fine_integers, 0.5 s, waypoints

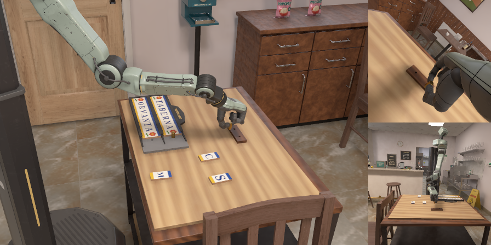R 593 -452 77, 7 -2 -100, 97 -22 8, 0, tips 22 41 128, 27 67 131, 8 54 75, -13 51 68. Base. Camera -478 -1356 944, 57 63 -52, 75 -67 1
59300,-45191,7668,24033,19230,651,42,2203,4102,12841,2674,6749,13106,791,5361,7540,-1337,5083,6762,0,0,0

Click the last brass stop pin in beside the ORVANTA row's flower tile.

50015,-38212,7720,24130,19320,657,0,2724,7109,10864,3079,3966,10923,790,5361,7519,-1334,5078,6752,3,1,2
